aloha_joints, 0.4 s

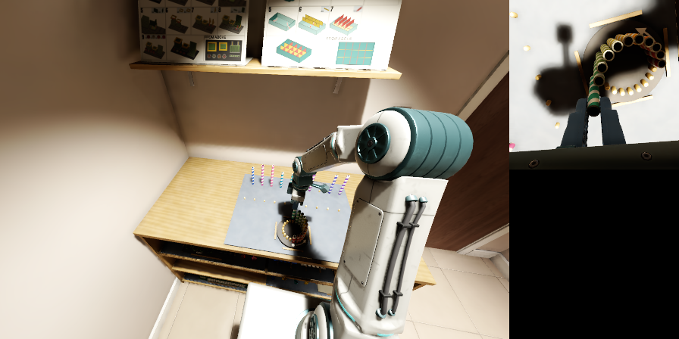R joints 3 23 17 119 -11 39 -62, 483 82 946, 0 -1 -100, -99 12 -1, 12. Torso joints 531. Base. Camera 6 167 1550, 73 15 -66, 20 -98 0
[0.058, 0.408, 0.302, 2.068, -0.198, 0.688, -1.077, 0.11, 0.531, 0.000, 0.000, 0.000]

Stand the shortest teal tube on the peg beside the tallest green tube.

[0.066, 0.396, 0.302, 2.097, -0.196, 0.672, -1.083, 0.09, 0.531, 0.000, 0.000, 0.000]
